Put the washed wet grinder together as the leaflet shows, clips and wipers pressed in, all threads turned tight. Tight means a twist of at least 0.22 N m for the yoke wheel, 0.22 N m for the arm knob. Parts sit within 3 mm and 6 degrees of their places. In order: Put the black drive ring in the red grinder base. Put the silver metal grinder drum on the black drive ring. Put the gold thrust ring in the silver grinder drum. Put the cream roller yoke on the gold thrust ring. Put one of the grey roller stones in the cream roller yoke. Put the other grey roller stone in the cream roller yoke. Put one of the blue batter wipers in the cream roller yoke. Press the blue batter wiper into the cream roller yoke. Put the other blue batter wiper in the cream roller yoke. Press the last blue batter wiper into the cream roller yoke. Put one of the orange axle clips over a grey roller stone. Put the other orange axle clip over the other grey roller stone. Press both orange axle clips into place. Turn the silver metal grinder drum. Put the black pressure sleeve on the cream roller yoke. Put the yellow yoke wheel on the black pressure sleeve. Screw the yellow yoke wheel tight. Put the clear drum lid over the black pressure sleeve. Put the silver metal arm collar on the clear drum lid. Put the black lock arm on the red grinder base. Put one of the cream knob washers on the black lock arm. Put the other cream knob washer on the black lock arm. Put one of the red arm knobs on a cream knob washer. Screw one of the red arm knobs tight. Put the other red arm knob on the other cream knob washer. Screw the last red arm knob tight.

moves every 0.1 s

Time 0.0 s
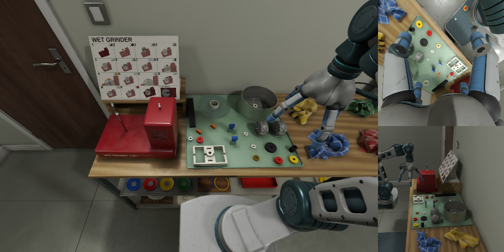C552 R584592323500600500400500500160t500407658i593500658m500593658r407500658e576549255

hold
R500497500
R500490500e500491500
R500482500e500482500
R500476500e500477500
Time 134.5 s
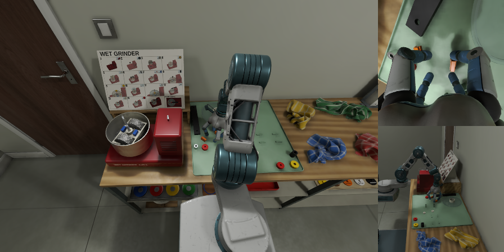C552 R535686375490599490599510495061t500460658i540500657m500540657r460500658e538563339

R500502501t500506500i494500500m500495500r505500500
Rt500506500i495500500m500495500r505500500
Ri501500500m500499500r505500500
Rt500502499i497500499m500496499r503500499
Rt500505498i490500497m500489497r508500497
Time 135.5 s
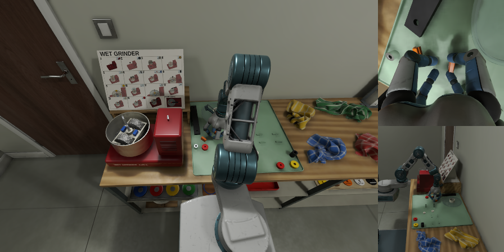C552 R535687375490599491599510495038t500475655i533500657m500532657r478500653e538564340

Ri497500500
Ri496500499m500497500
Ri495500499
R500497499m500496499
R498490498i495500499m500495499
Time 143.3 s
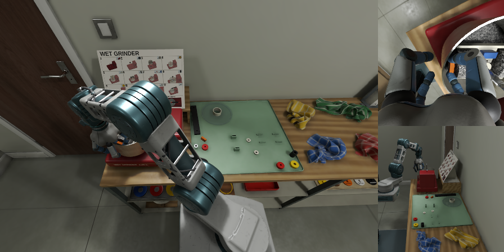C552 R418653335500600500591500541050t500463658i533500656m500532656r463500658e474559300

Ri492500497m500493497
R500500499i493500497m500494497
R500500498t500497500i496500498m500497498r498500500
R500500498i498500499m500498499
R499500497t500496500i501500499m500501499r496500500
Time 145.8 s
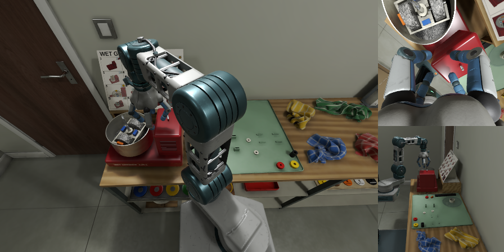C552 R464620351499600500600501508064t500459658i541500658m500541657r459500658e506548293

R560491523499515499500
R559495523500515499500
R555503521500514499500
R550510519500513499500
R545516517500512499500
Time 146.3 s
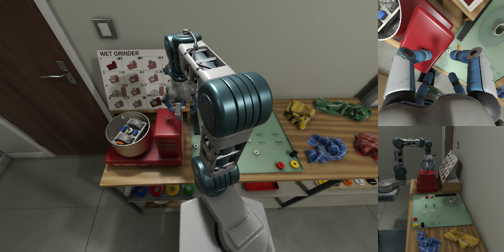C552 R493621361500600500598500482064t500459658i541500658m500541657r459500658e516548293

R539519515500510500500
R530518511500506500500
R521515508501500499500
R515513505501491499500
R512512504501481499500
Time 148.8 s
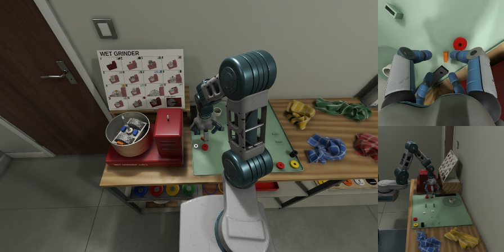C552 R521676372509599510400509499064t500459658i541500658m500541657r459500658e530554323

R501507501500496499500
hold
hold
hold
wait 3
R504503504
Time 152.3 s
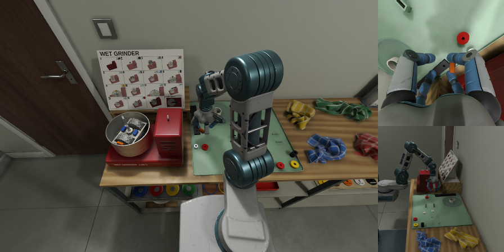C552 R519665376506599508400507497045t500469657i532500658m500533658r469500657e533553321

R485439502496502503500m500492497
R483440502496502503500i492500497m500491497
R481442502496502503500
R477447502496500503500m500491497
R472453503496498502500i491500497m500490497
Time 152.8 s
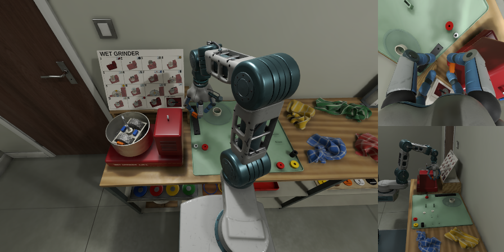C552 R509635377501600502400501498045t500469657i532500658m500533658r469500657e535549311

R469462504497497501500
R467473503498495501500
R464483503499493501500m500489496
R457490504499492500500i490500497
R448496505500490500500
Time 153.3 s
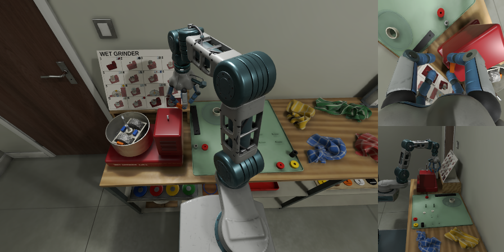C552 R489624378500600500401500487044t500469657i532500658m500532658r469500657e526551315

R441499505500489500500m500489496
R438501505500489500500
R436503505500489501500i489500496m500488496
R437507505501490501500
R440512505501491501500
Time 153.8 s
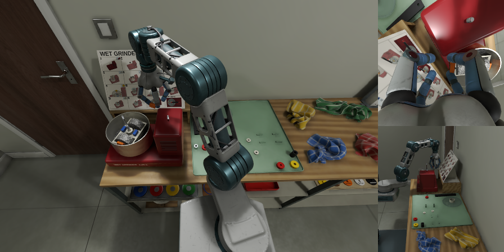C552 R457626381501600500405500469044t500469657i532500658m500532658r469500657e505558325

R445517505501492501500i488500496
R453520504500493500500m500488496
R464522504500495500500
R475524503501496501500m500487496
R485528502i487500495
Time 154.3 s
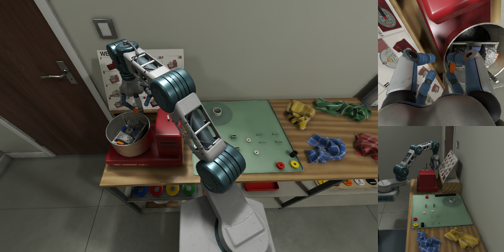C552 R438637383501600500409500459044t500469657i532500658m500532658r469500657e487571331

R492532500
R496531500
R499522501
R501513500i487500495m500486495
R501506500i486500495
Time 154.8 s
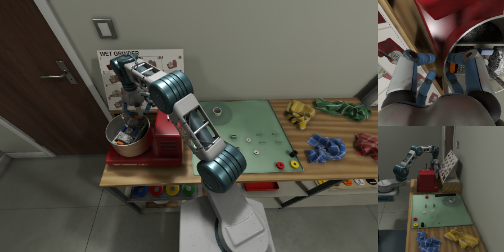C552 R436649383500600500409500459044t500469657i532500658m500532658r469500657e486573332

R500502500
hold
Rm500485495
hold
hold
Ri485500495
Rm500485494
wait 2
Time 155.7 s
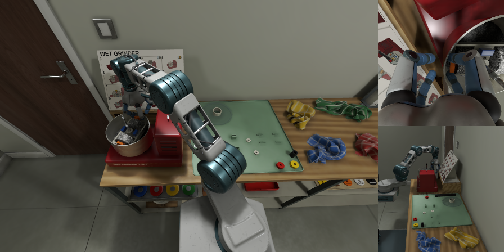C552 R436649383500600500409500459044t500469657i532500658m500532658r469500657e486573332

R501502501m500485494
R501504502500501500500i484500494
R501505501m500484494
R501505500
R501505500i483500494
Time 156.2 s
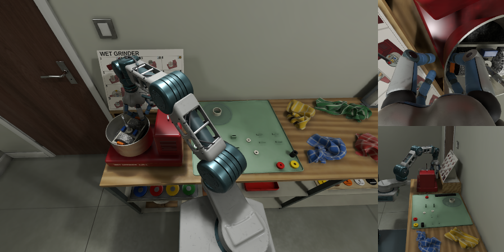C552 R436651384500600500409500460043t500469657i532500658m500532658r469500657e486574332

R500504500
R499502499
R499501498
R499500497
R499500496i482500493
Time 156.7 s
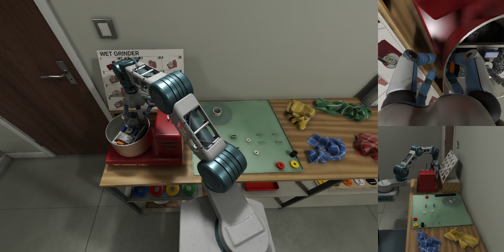C552 R436652383500600500409500460043t500469657i532500658m500532658r469500657e486574332

hold
R500501498
R499502498
hold
R500502499i482500493m500483494
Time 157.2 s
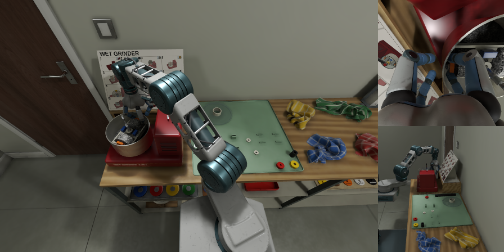C552 R436653382500600500408500460043t500469657i532500658m500532658r469500657e486573332

hold
R500502500
R500502500
R500502500m500483493
Ri481500493
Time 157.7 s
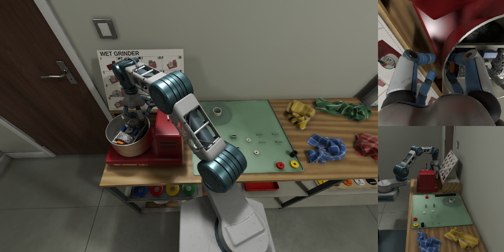C552 R436653383500600500409500460044t500469657i532500658m500532658r469500657e486574332

hold
hold
Rt500494500i488500494m500489494r494500500
Ri489500494m500490494
Ri490500494m500491495
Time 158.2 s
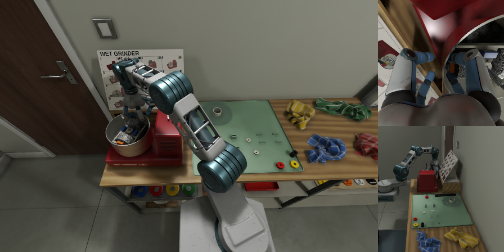C552 R436653383500600500409500460050t500464657i532500656m500532656r464500658e486574332

Ri490500495m500491496
R500500501i491500496m500492497
R501500502i492500497m500493497
R501500503t500498500i495500498m500496498r498500500
R502500503i497500498m500497498
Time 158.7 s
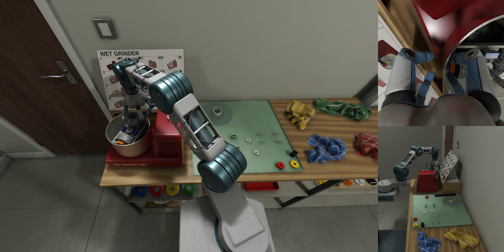C552 R436653383500600500409500459053t500462657i533500656m500534656r462500658e486574332

R501500503t500496500i500500499m500500499r496500500
R502499503i501500499m500501499
R502499503i502500500m500502500
R501498502i504500501m500503501
R500494501i506500502m500504501
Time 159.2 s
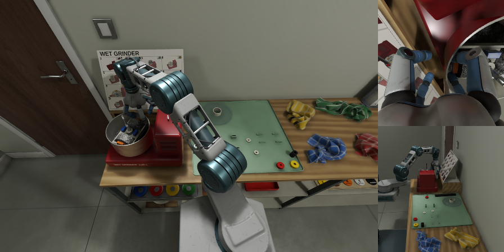C552 R437653384500600500409500460059t500459657i536500656m500537656r459500658e486574333

R500488500i506500502m500504501
R500481500m500504501
R500474499
R498474497500501500500t500488500i513500500m500513501r488500500
R497480491500503500500t500476500i524500500m500524501r476500500
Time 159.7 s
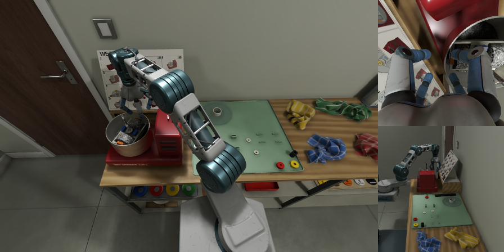C552 R436642383500600500408500461076t500452658i547500657m500547657r453500658e486572332

R494489483500506500500t500469500i532500500m500532500r468500500
R491496475500509500500
R489500472499512500500
R490501473499516500500
R491502475500520499500m500502500
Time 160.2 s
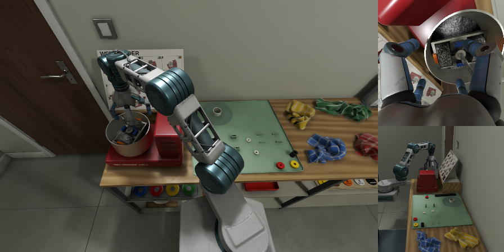C552 R432640371500600500402500482131t500425658i575500657m500575657r425500658e486567325

R491503477500524500500
R492504478500527500500
R493504479499528500500
R493503481499525500500
R495503485500520500500
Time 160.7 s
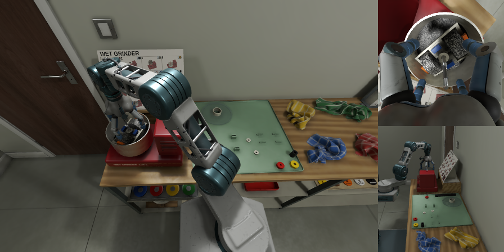C552 R427642360500600500404500528132t500425658i575500657m500576657r425500658e484563318

R497502491500513500500
R499500496500506500500
hold
hold
hold
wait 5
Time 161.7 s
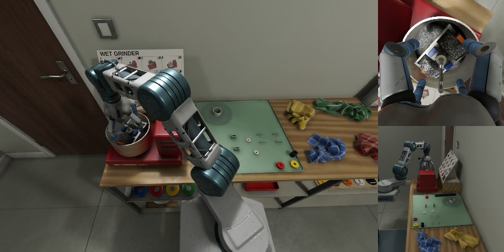C552 R427642359500600500407500536132t500425658i575500657m500576657r425500658e484562317

R500504500
R500508500
R500512500
R501513500
R501512500
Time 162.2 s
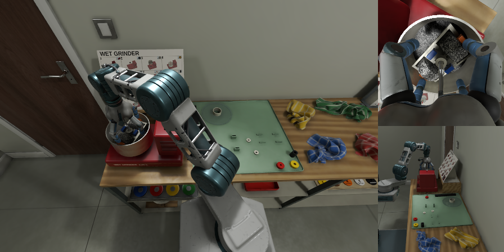C552 R427648359500600500407500536132t500425658i575500657m500576657r425500658e483563317

R500510500
R500510500
R500511500
R501513500r501500500
R501517500
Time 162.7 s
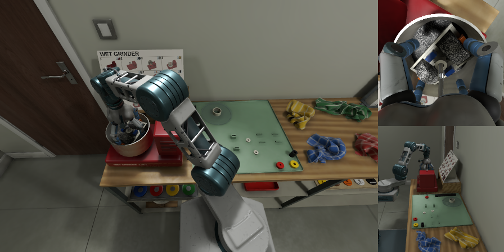C552 R426650359499600501407499536132t500425658i577500656m500576657r423500657e482564318

R501520500i498500501
R501521500r503500501
R501521500i497500502
Rr503500502
R501521500i497500503r504500502
Ri496500503r504500503
hold
Ri496500503r505500503
R501522500499500498500
Ri495500503
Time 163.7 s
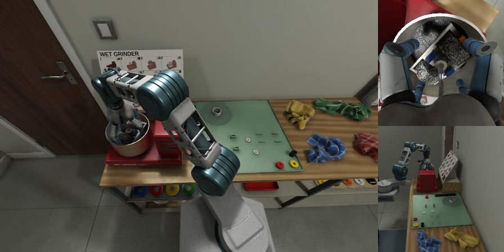C552 R426651359498600501407498535132t500425658i577500657m500576657r423500657e482564319

hold
R501517500i494500503r506500503
R501509500
R501502500
R500497500
R500496500t500487500i509500501m500513500r491500501
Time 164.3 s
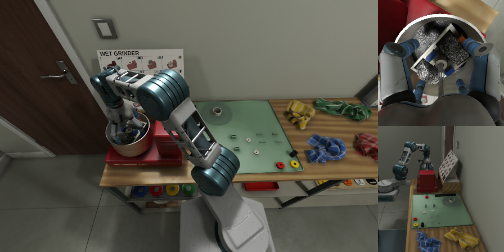C552 R427649359500600500407500535132t500425658i575500659m500576657r425500659e483564318

Rt500482500i517500500m500519500r481500500
Ri520500497r480500497
Rt500493499i511500497m500508499r489500497
Rt500493498i508500497m500508498r493500496
Rt500492497i509500495m500510496r491500494
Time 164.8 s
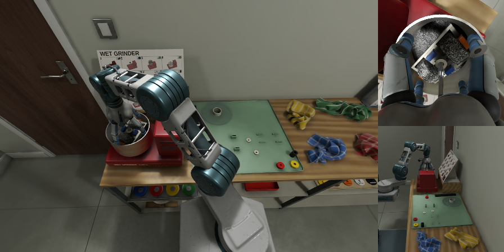C552 R427649359500600500407500536157t500411659i588500660m500588660r412500660e483564318

Rt500491497i511500495m500511496r490500494
Rt500490496i512500494m500513494r489500494
Rt500489495i513500494m500514494r488500494
Rt500488494i514500493m500515493r487500494
Rt500487494i516500493m500517492r486500494
Rt500486494i517500493m500518492r485500494
Rt500485493i518500492m500519491r484500493
Rt500484493i519500491m500521490r482500493
